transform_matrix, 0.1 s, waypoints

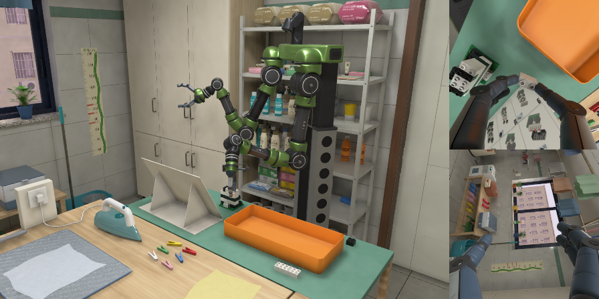R 608 -355 515, 97 -25 0, 0 0 100, 106, tips 0 -63 146, 12 61 147, -12 61 147. L 464 282 143, 0 1 -100, 36 93 1, 32, tips 0 25 146, 12 -16 148, -12 -31 147. Base. Camera 895 1832 840, -24 -93 -29, -97 25 0
right matrix: 0.246 -0.003 0.969 0.608 0.969 0.002 -0.246 -0.355 -0.001 1.000 0.003 0.515; gripper: 0.106; thumb: 0.000 -0.063 0.146; index: 0.012 0.061 0.147; middle: -0.012 0.061 0.147
left matrix: -0.931 0.364 0.001 0.464 0.364 0.931 0.013 0.282 0.004 0.013 -1.000 0.143; gripper: 0.032; thumb: 0.000 0.025 0.146; index: 0.012 -0.016 0.148; middle: -0.012 -0.031 0.147
base: 0.000 0.000 0.000

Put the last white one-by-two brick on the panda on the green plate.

right matrix: 0.245 0.000 0.970 0.608 0.970 -0.005 -0.245 -0.354 0.004 1.000 -0.001 0.515
left matrix: -0.880 0.475 0.004 0.463 0.475 0.880 0.005 0.201 -0.001 0.006 -1.000 0.149; gripper: 0.018; thumb: 0.000 0.011 0.142; index: 0.012 0.004 0.139
